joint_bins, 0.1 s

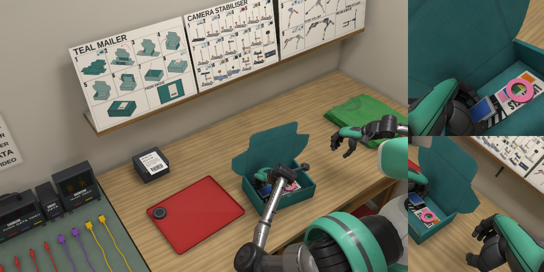R joints 55 73 -56 123 60 -55 38, 476 -214 1017, 6 11 -99, 96 27 9, 33, tips 15 23 125, 21 71 126, 4 71 125, -13 72 122, -27 74 109. L joints 37 24 -49 99 13 -79 49, 523 67 884, 0 1 -100, -100 0 0, 37, tips 15 -16 124, 21 -69 126, 4 -68 126, -13 -66 121, -28 -64 109. Torso joints 320. Base. Camera -273 661 2019, 69 -29 -66, -40 -92 -2

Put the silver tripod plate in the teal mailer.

128 128 128 128 128 128 128 89 128 128 128 128 128 128 128 128 128 128 128 128 128 128 128 127 128 128 127 127 130 129 60 128 128 128 128 128 128 128 128 128 128 128 128 128 128 128 128 128 128 128
